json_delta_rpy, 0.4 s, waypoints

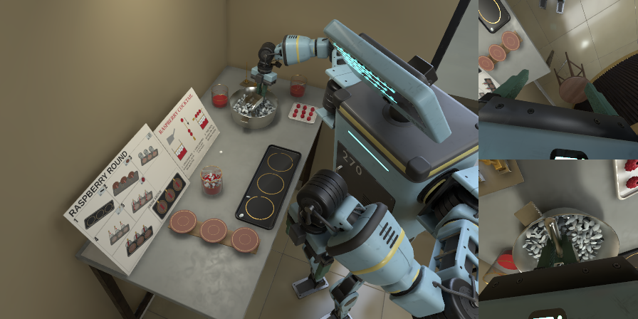R 55 -708 946, 13 8 -99, -45 89 1, 15. L 440 180 1248, 0 0 -100, 1 100 0, 110. Base. Camera 748 464 1970, -30 -61 -74, -90 44 1

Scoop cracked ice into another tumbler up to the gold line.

{"right": {"position": {"x": -15.5, "y": -9.1, "z": 20.0}, "rotation": {"roll": 8.0, "pitch": -15.3, "yaw": -1.2}, "grip": 0.00}, "left": {"position": {"x": -0.6, "y": -0.4, "z": -1.1}, "rotation": {"roll": -0.1, "pitch": -0.8, "yaw": 0.0}}}
